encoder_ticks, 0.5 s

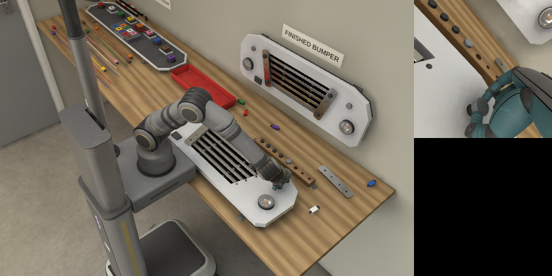R joints 68 36 8 100 50 37 -101, 367 -357 63, 0 0 -100, 100 1 0, 10, tips 15 24 90, 15 54 91, 5 38 53. Torso joints 572. Base. Camera -377 -865 1162, 44 56 -70, 78 -62 0
2820,2453,2138,3184,2618,2474,896,10,15,24,90,15,54,91,5,38,53,572,0,0,2048

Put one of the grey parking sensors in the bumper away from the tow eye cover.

2827,2473,2145,3183,2628,2459,875,0,16,34,85,17,43,85,5,38,53,572,0,0,2048
